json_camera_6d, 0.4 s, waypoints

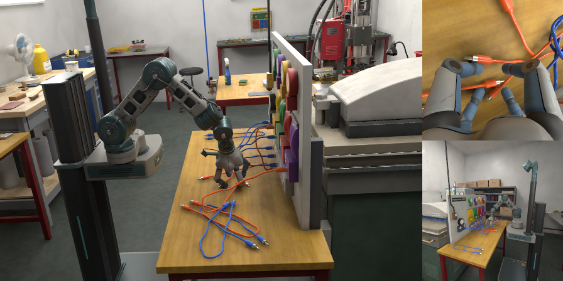R 89 152 1520, 19 74 65, 86 -44 25, 58, tips 0 -38 157, 37 0 157, 0 39 158, -38 0 157. Base. Camera 1522, -7 -93 -36
{"arm": {"position": [0.089, 0.152, 1.520], "rotation": [-0.472, -0.508, 0.720, 0.861, -0.442, 0.252], "gripper": 0.058, "thumb": [0.000, -0.038, 0.157], "index": [0.037, 0.000, 0.157], "middle": [0.000, 0.039, 0.158], "ring": [-0.038, 0.000, 0.157]}, "base": [0.000, 0.000, 0.000]}

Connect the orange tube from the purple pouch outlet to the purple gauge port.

{"arm": {"position": [0.089, 0.147, 1.522], "rotation": [-0.504, -0.616, 0.605, 0.828, -0.544, 0.136], "gripper": 0.034, "thumb": [0.000, -0.024, 0.152], "index": [0.015, 0.000, 0.149], "middle": [0.000, 0.016, 0.150], "ring": [-0.016, 0.000, 0.149]}, "base": [0.000, 0.000, 0.000]}
